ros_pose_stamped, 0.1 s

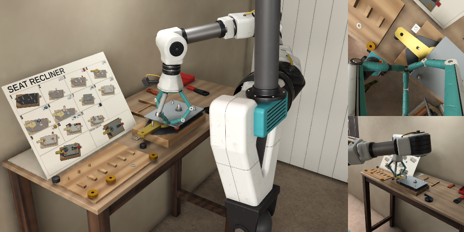R 423 -202 53, 2 6 -100, 17 -98 -5, 9, tips 0 -9 168, 10 6 167, -10 6 167. Base. Camera -307 791 708, 52 -73 -44, -81 -58 1
pose: {position: {x: 0.4234, y: -0.2019, z: 0.0528}, orientation: {x: -0.996, y: -0.087, z: -0.012, w: 0.028}}
gripper: {position: 0.0089}
thumb: {thumb_x: 0.0000, thumb_y: -0.0093, thumb_z: 0.1675}
index: {index_x: 0.0102, index_y: 0.0055, index_z: 0.1675}
middle: {middle_x: -0.0101, middle_y: 0.0056, middle_z: 0.1674}
base: {forward: 0.0000, left: 0.0000, turn_left: 0.000}

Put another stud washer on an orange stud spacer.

pose: {position: {x: 0.4254, y: -0.2750, z: 0.0605}, orientation: {x: -0.996, y: -0.087, z: -0.006, w: 0.014}}
gripper: {position: 0.0000}
thumb: {thumb_x: 0.0000, thumb_y: -0.0075, thumb_z: 0.1661}
index: {index_x: 0.0071, index_y: 0.0040, index_z: 0.1656}
middle: {middle_x: -0.0068, middle_y: 0.0033, middle_z: 0.1652}
base: {forward: 0.0000, left: 0.0002, turn_left: 0.000}
